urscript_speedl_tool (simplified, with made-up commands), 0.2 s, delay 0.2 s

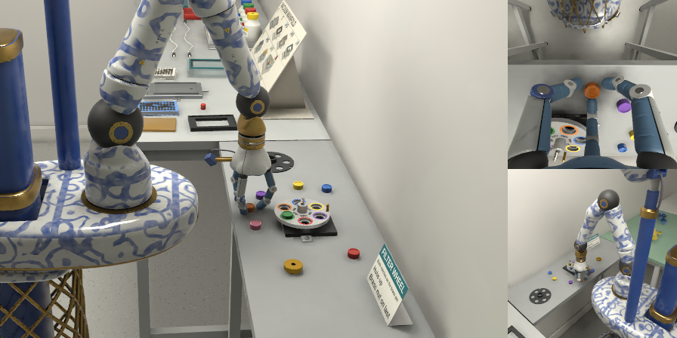R 20 801 1449, 0 100 0, 39 0 92, 35, tips 0 -25 147, 22 13 147, -22 12 146. Base. Camera 817, 2 44 90, 100 -4 0

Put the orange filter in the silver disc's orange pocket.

speedl(in_tool([0.000, 0.000, 0.000, 0.00, 0.00, 0.00]), a=5)
rq_move(210)
set_thumb([0.000, 0.013, 0.000])
set_index([-0.013, -0.005, 0.000])
set_middle([0.010, -0.005, 0.000])
set_base([0.000, 0.000, 0.00])
